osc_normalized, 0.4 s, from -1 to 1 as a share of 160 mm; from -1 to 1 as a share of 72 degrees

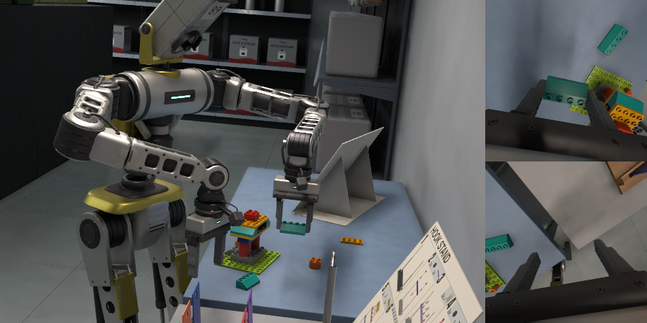R 409 -223 102, 0 0 -100, 9 -100 0, 88. L 450 69 137, 1 0 -100, -91 -42 -1, 62. Base. Camera 1258 -1304 675, -56 79 -23, 80 59 7

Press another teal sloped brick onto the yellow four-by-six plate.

[0.000, 0.000, 0.000, 0.000, 0.000, 0.000, -0.59, -0.574, -0.111, 0.221, 0.001, 0.003, -0.120, 0.05, 0.000, 0.000, 0.000]
